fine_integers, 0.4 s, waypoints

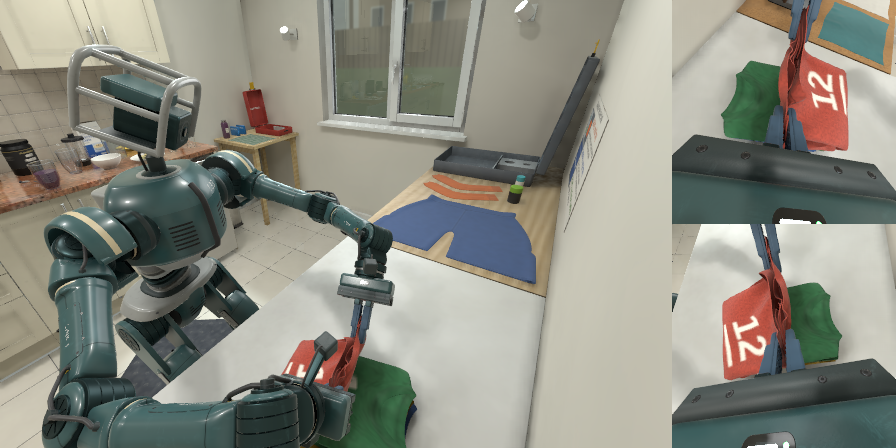R 578 -228 974, 4 67 -74, 100 2 7, 7. L 578 -94 957, 5 -74 -67, -100 -1 -6, 5. Base. Camera 709 -494 1460, -34 80 -49, 93 37 -3
57791,-22807,97352,-17691,-18494,-7566,738,57768,-9375,95737,17323,-17597,8308,501,0,0,0

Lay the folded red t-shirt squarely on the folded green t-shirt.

60783,-22661,94103,-17703,-18771,-8154,690,60834,-9289,92547,17268,-17878,8847,0,-6,22,0
